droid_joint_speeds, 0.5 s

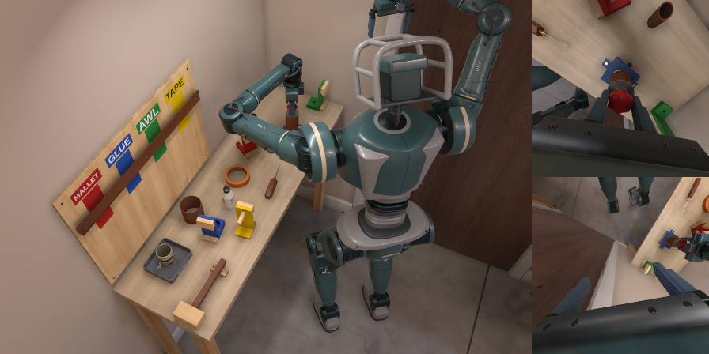R joints 153 24 -120 82 144 -102 47, 395 -133 504, 0 0 -100, 0 100 0, 110. L joints 81 41 -79 100 -95 96 133, 468 173 170, 0 -1 -100, 97 -26 0, 39. Torso joints 406. Base. Camera -795 513 1421, 60 -10 -79, -23 -97 -4

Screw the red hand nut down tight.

[0.00, 0.01, 0.00, 0.01, 0.00, 0.01, 0.00, 0.00, 0.03, 0.00, -0.06, 0.00, 0.02, -0.04, -2.21, 0.74, 0.004, 0.000, 0.000, 0.000]
